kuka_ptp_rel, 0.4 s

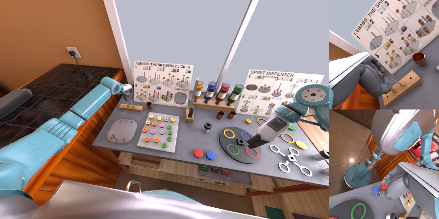R joints 42 59 -35 100 106 -105 -90, 347 -313 202, 0 0 -100, -59 81 0, 10, tips 15 29 124, 16 65 125, 6 44 74. L joints 45 34 -36 73 32 -57 20, 623 325 116, 9 4 -100, -100 1 -9, 7, tips 18 -31 106, 18 -63 107, 6 -44 74. Torso joints 427. Base. Head 9 49. Camera 111 12 621, 65 10 -75, 15 -99 0

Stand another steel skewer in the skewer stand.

R: GRIP(10.4)
L: PTP_REL {A1 -1.16, A2 -1.23, A3 -0.29, A4 -3.26, A5 -0.79, A6 3.56, A7 -0.68}
L: GRIP(7.6)
